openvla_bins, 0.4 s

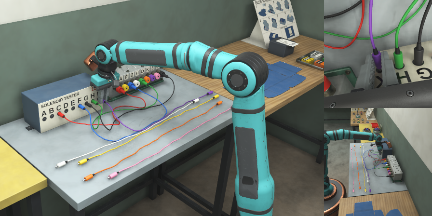R -244 -35 1670, -19 79 58, -69 31 -65, 12. Camera 865, 6 -87 -49

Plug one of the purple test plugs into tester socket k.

122 125 132 128 128 128 0
